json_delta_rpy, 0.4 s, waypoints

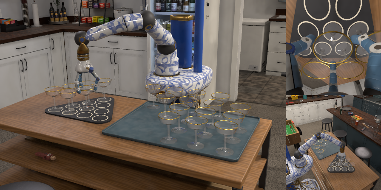R 558 -224 119, -1 -1 -100, 50 -87 1, 83, tips 0 -50 146, 42 24 146, -44 25 147. Base. Camera 1925 849 633, -84 -45 -31, -47 88 -2

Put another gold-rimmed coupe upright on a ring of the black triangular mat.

{"arm": {"position": {"x": 0.1, "y": 0.1, "z": 4.8}, "grip": 0.63, "thumb": {"thumb_x": 0.0, "thumb_y": -3.7, "thumb_z": 0.0}, "index": {"index_x": 3.4, "index_y": 2.1, "index_z": 0.0}, "middle": {"middle_x": -3.0, "middle_y": 1.7, "middle_z": 0.0}}, "base": {"forward": 0.1, "left": 0.0, "turn_left": 0.0}}
